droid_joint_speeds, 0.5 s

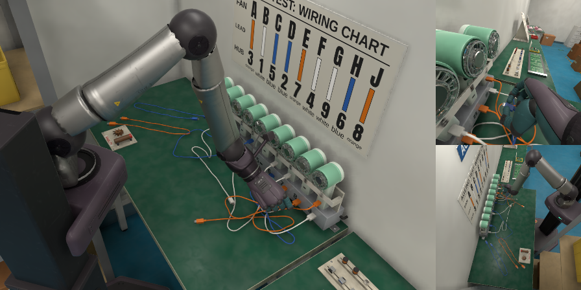R joints 58 59 2 105 62 -40 22, 271 -499 71, 31 -39 -87, -73 -68 4, 2, tips 20 34 107, 19 57 109, 7 45 62, -10 43 55, -22 42 51. Torso joints 780. Base. Camera -459 -472 901, 73 17 -66, 24 -97 1

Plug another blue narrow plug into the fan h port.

[0.05, 0.07, 0.03, 0.00, 0.51, -0.16, -0.02, 1.00, -0.002, 0.000, 0.000, 0.000, 0.000, 0.000, 0.000, 0.000, 0.002, 0.000, 0.000, 0.000, 0.000, 0.000, 0.000, 0.001, 0.000, 0.000, 0.000]
